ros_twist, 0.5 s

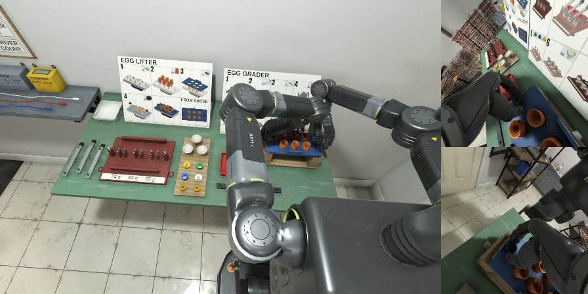R 473 -103 125, 0 1 -100, -96 -27 -1, 30, tips 15 24 124, 24 69 125, 6 69 125, -10 40 66, -21 39 59. L 476 97 126, 0 0 -100, -6 -100 0, 30, tips 15 -24 124, 23 -69 125, 7 -69 125, -10 -40 66, -22 -39 59. Base. Camera -103 303 842, 58 0 -81, 6 -100 4

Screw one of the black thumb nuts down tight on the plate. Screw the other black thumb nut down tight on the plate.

right_twist: {linear: {x: -0.001, y: 0.000, z: 0.000}, angular: {x: 0.00, y: 0.00, z: 0.00}}
right_gripper: {position: 0.029}
right_thumb: {thumb_x: 0.000, thumb_y: 0.000, thumb_z: 0.000}
right_index: {index_x: 0.000, index_y: 0.000, index_z: 0.000}
right_middle: {middle_x: 0.000, middle_y: 0.000, middle_z: 0.000}
right_ring: {ring_x: 0.000, ring_y: 0.000, ring_z: 0.000}
right_little: {little_x: 0.000, little_y: 0.000, little_z: 0.000}
left_twist: {linear: {x: 0.002, y: -0.001, z: -0.002}, angular: {x: 0.00, y: 0.00, z: 0.00}}
left_gripper: {position: 0.030}
left_thumb: {thumb_x: 0.000, thumb_y: 0.000, thumb_z: 0.000}
left_index: {index_x: 0.000, index_y: 0.000, index_z: 0.000}
left_middle: {middle_x: 0.000, middle_y: 0.000, middle_z: 0.000}
left_ring: {ring_x: 0.000, ring_y: 0.000, ring_z: 0.000}
left_little: {little_x: 0.000, little_y: 0.000, little_z: 0.000}
cmd_vel: {linear: {x: 0.000, y: 0.000}, angular: {z: 0.000}}
